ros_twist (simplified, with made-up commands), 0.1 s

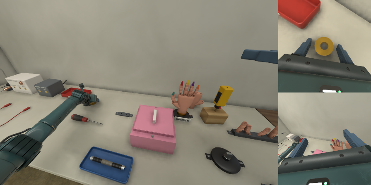R 381 -309 420, 93 36 -7, 36 -93 -8, 110. L 739 340 17, 71 9 -69, 13 -99 0, 77. Base. Camera 119 -1 476, 85 -1 -53, -1 -100 0

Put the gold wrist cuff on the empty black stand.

right_twist: {linear: {x: 0.000, y: 0.000, z: 0.000}, angular: {x: 0.00, y: 0.00, z: 0.00}}
right_gripper: {position: 0.110}
left_twist: {linear: {x: 0.001, y: 0.003, z: -0.003}, angular: {x: 0.00, y: 0.08, z: 0.00}}
left_gripper: {position: 0.037}
cmd_vel: {linear: {x: 0.000, y: 0.000}, angular: {z: 0.00}}
